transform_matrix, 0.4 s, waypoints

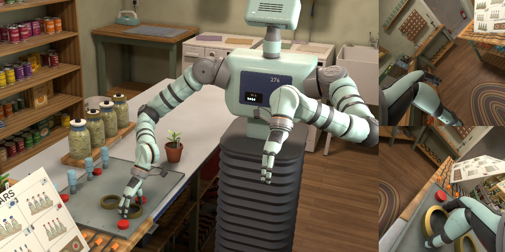R 458 -361 24, 0 0 -100, 96 -28 0, 68, tips 13 1 105, 18 82 106, 3 80 105. L 555 109 322, 0 0 -100, -100 0 0, 81, tips 13 10 103, 18 -89 104, 3 -90 105. Base. Camera 1640 263 901, -87 -31 -39, -34 94 2
right matrix: 0.276 0.961 0.001 0.458 0.961 -0.276 0.002 -0.361 0.002 0.000 -1.000 0.024; gripper: 0.068; thumb: 0.013 0.001 0.105; index: 0.018 0.082 0.106; middle: 0.003 0.080 0.105
left matrix: 0.000 -1.000 -0.001 0.555 -1.000 0.000 0.002 0.109 -0.002 0.001 -1.000 0.322; gripper: 0.081; thumb: 0.013 0.010 0.103; index: 0.018 -0.089 0.104; middle: 0.003 -0.090 0.105
base: 0.000 0.000 0.000

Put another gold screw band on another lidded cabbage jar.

right matrix: 0.462 0.887 -0.001 0.412 0.887 -0.462 0.006 -0.395 0.005 -0.003 -1.000 0.073; gripper: 0.054; thumb: 0.013 0.016 0.106; index: 0.017 0.073 0.108; middle: 0.003 0.074 0.105
left matrix: 0.000 -1.000 -0.001 0.555 -1.000 0.000 0.001 0.109 -0.001 0.001 -1.000 0.322
